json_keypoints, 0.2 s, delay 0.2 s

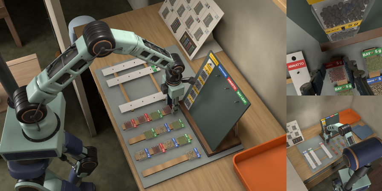R 570 146 43, 0 0 -100, 31 -95 0, 44. Base. Camera 416 -723 1303, 2 60 -80, 100 -7 -3
{"arm": {"points": [569.5, 145.4, 163.5, 559.9, 176.1, 43.5, 579.9, 115.3, 43.4]}, "base": [0.0, 0.0, 0.000]}

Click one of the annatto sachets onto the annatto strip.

{"arm": {"points": [568.1, 145.0, 165.0, 560.6, 169.6, 45.0, 576.6, 120.9, 44.9]}, "base": [0.1, 0.1, 0.000]}
